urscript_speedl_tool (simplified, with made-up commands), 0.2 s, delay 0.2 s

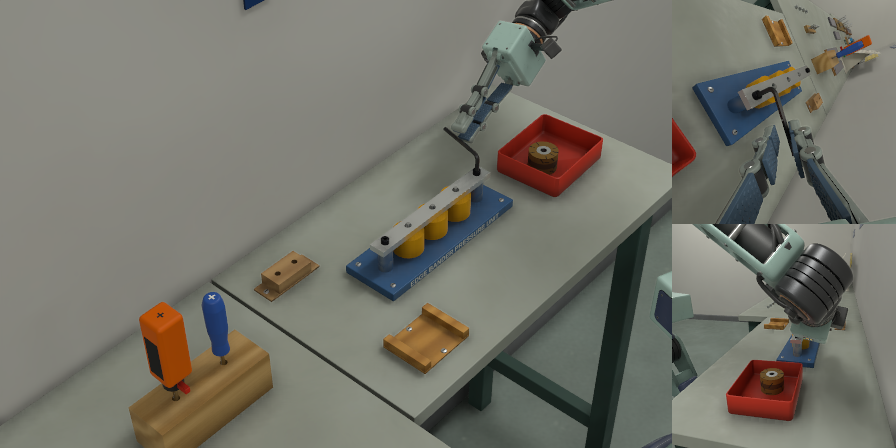R 171 1086 1509, -56 47 -68, -45 -86 -22, 16. Base. Camera 1199, -3 65 76, 100 4 0

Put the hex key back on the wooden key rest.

speedl(in_tool([0.000, 0.002, 0.024, 0.00, 0.00, 0.00]), a=5)
rq_move(225)
set_base([0.000, 0.000, 0.00])
